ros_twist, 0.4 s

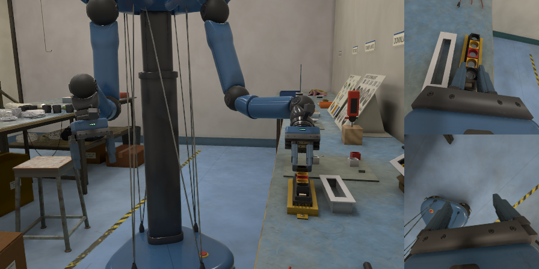R 463 -254 68, 21 9 -97, 42 -91 1, 94. L 669 292 67, 70 -37 -61, -47 -89 0, 27. Base. Camera 1495 -169 330, -96 22 -19, 23 97 -2

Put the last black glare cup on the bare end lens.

right_twist: {linear: {x: 0.000, y: 0.000, z: 0.000}, angular: {x: 0.00, y: 0.00, z: 0.00}}
right_gripper: {position: 0.094}
left_twist: {linear: {x: 0.001, y: -0.001, z: -0.021}, angular: {x: -0.01, y: 0.00, z: 0.00}}
left_gripper: {position: 0.023}
cmd_vel: {linear: {x: 0.000, y: 0.000}, angular: {z: 0.000}}
